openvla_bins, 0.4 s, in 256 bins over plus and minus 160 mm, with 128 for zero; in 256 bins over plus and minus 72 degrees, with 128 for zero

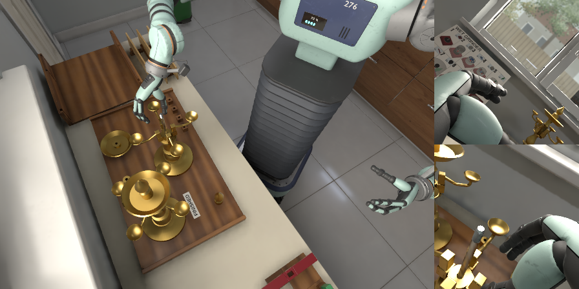R -174 -83 718, 16 71 68, -85 45 -28, 41, tips 12 13 105, 18 66 106, 4 67 105. L 382 99 619, -92 -38 9, 36 -76 54, 81, tips 13 10 103, 18 -89 104, 3 -89 105. Camera 829, 2 -49 -87

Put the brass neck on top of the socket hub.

97 131 105 126 115 102 144 128 128 128 128 128 128 128 128 128 128 128 128 128 128 128 255 128 128 128 128 128 128 128 128 128
